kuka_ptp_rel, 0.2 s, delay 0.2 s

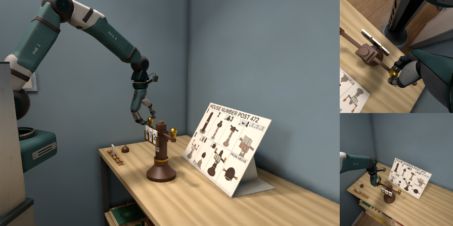R joints 41 23 103 53 -168, 428 -346 1042, 36 -48 -80, -48 64 -60, 24, tips 15 28 125, 24 66 125, 7 66 125. Torso joints 679. Base. Camera -612 -610 1278, 97 16 -19, 17 -99 0

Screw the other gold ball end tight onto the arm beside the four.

PTP_REL {A1 -0.28, A2 0.34, A3 -0.56, A4 0.26, A5 4.55}
GRIP(6.7)
SET_thumb({thumb_x 0.1, thumb_y 7.3, thumb_z -0.8})
SET_index({index_x 0.1, index_y 1.7, index_z 0.2})
SET_middle({middle_x 0.0, middle_y -2.9, middle_z -0.8})
